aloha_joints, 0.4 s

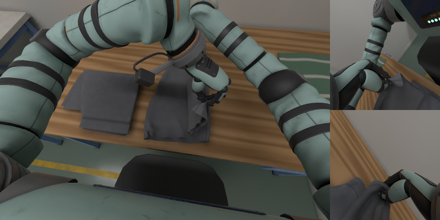R joints 76 19 -45 67 49 -89 72, 685 -27 907, 14 -9 -99, 99 10 14, 0, tips 15 36 103, 18 49 105, 4 48 105. L joints 82 35 -45 125 117 -88 29, 312 -54 1031, -1 -7 -100, 18 98 -7, 0, tips 15 -37 103, 19 -48 106, 3 -44 104. Torso joints 204. Base. Head 8 55. Camera 152 10 1302, 41 8 -91, 14 -99 -2
[1.434, 0.605, -0.789, 2.179, 2.034, -1.540, 0.510, 0.00, 0.015, -0.037, 0.103, 0.019, -0.048, 0.106, 0.003, -0.044, 0.104, 1.333, 0.329, -0.783, 1.166, 0.848, -1.558, 1.251, 0.00, 0.015, 0.036, 0.103, 0.018, 0.049, 0.105, 0.004, 0.048, 0.105, 0.204, 0.000, 0.000, 0.000, 0.140, 0.962]

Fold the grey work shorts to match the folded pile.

[1.515, 0.534, -0.824, 2.094, 2.030, -1.542, 0.530, 0.00, 0.017, -0.062, 0.088, 0.016, -0.026, 0.095, 0.004, -0.037, 0.100, 1.319, 0.359, -0.768, 1.210, 0.865, -1.581, 1.248, 0.00, 0.016, 0.061, 0.088, 0.017, 0.030, 0.096, 0.004, 0.039, 0.100, 0.204, 0.000, 0.000, 0.000, 0.141, 0.961]
